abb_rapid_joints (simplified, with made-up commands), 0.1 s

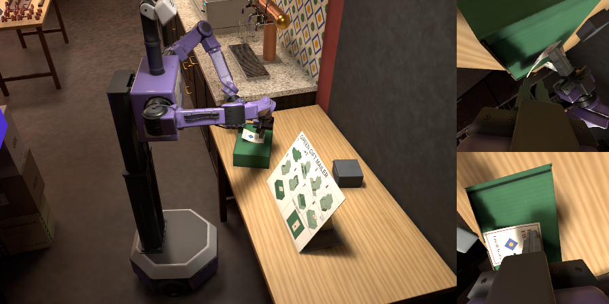R joints 94 3 62 71 -48 -63 -4, 504 85 95, -6 26 -96, 98 -17 -11, 0. L joints 119 59 18 123 52 -25 -19, 411 131 135, 27 -85 -45, 73 -12 67, 15. Torso joints 810. Base. Camera 341 -1523 1279, 0 78 -62, 100 -2 -3
T_ROB_R: MoveAbsJ [93.7,2.6,62.0,71.4,-48.0,-62.8,-3.6], v10, fine, tool0;
T_ROB_R: g_MoveTo 0.0;
T_ROB_L: MoveAbsJ [119.0,59.3,18.2,123.0,51.7,-24.8,-19.5], v10, fine, tool0;
T_ROB_L: g_MoveTo 15.2;
Set_torso [810.3];
Set_base [0.0,0.0,0.0];

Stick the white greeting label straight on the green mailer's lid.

T_ROB_R: MoveAbsJ [93.8,2.8,62.0,71.8,-48.0,-62.8,-3.5], v30, fine, tool0;
T_ROB_L: MoveAbsJ [140.4,57.6,-1.7,123.7,47.3,-36.2,-6.1], v1000, fine, tool0;
Set_torso [809.4];
Set_base [-0.1,0.0,0.0];
